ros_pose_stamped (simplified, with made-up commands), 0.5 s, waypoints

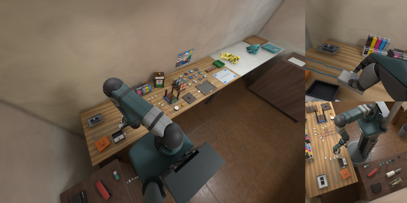R 438 165 121, 11 46 -88, 97 -23 0, 12, tips 15 28 124, 15 64 125, 7 45 63. Base. Camera -1 134 1016, 46 -31 -83, -55 -83 0
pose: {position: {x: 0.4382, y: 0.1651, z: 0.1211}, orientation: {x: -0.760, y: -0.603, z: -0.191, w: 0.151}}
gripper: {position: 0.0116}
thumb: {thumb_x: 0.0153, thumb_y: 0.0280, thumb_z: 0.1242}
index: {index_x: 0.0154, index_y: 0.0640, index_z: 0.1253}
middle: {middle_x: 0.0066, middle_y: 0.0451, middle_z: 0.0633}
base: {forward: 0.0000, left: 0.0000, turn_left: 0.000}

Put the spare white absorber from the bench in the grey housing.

pose: {position: {x: 0.4169, y: 0.2537, z: 0.0998}, orientation: {x: -0.694, y: -0.675, z: -0.182, w: 0.172}}
gripper: {position: 0.0000}
thumb: {thumb_x: 0.0162, thumb_y: 0.0387, thumb_z: 0.1216}
index: {index_x: 0.0170, index_y: 0.0529, index_z: 0.1223}
middle: {middle_x: 0.0066, middle_y: 0.0452, middle_z: 0.0632}
